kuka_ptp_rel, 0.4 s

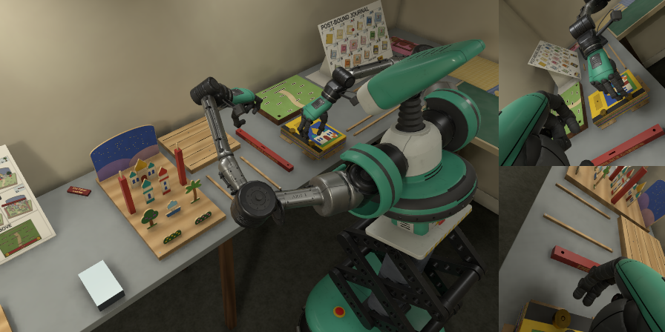R joints 116 46 -91 123 96 -54 4, 430 5 82, 0 0 -100, 28 96 0, 36, tips 15 22 125, 23 73 125, 6 72 125, -10 40 66, -21 39 59. L joints 125 74 -83 94 141 -86 -56, 480 261 245, 4 -25 -97, -7 97 -25, 20, tips 17 -22 107, 17 -71 107, 7 -43 75, -9 -40 66, -21 -39 59. Torso joints 129. Base. Camera -288 914 992, 56 -47 -68, -65 -76 0

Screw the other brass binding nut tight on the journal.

R: PTP_REL {A1 0.35, A2 -1.17, A3 -0.26, A4 -0.22, A5 -0.76, A6 -0.35, A7 1.28}
R: GRIP(36.2)
L: PTP_REL {A1 3.87, A2 2.01, A3 -1.81, A4 -1.04, A5 -1.22, A6 0.95, A7 4.55}
L: GRIP(20.7)
SET_torso({t1 -0.9})
